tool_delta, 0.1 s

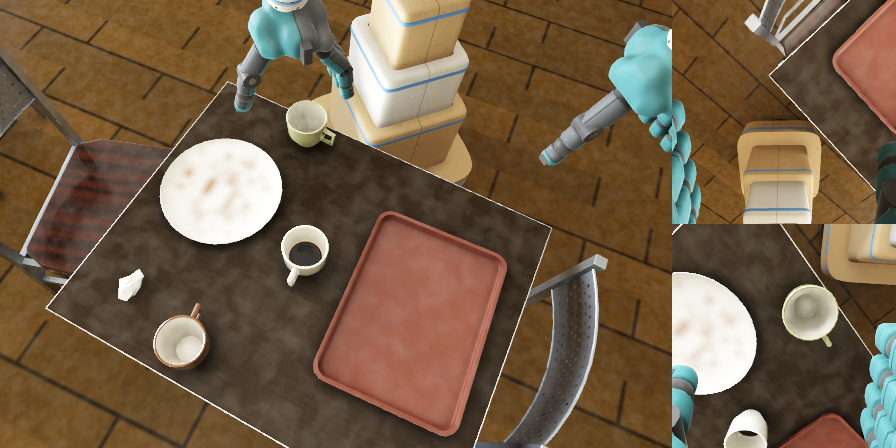R -46 680 592, 0 100 0, 92 0 40, 152, tips 0 -91 181, 43 87 184, 14 87 184, -14 87 184, -43 87 184. L 443 600 444, 0 100 0, -93 0 -36, 156, tips 0 97 180, 43 -93 183, 14 -93 183, -14 -93 183, -43 -93 183. Camera 1656, 4 90 43, 100 -5 0

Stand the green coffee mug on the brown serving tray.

R514509521499496485487t500507499i500495500m500495500r500495500l500495500 L500500501500500500500
